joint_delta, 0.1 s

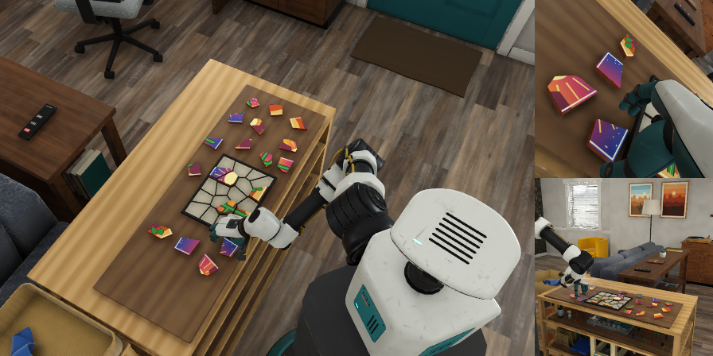R joints -46 41 110 -14 -49 88, 216 -456 59, 2 -1 -100, 70 -71 2, 72, tips 15 3 125, 24 90 125, 7 90 125, -10 40 66, -22 39 59. Torso joints 449. Base. Camera 359 170 1428, -21 -50 -84, -93 37 2

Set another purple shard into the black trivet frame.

R505492494499503493498t500502500i500497500m500498500r500500500l500500500 B500500500
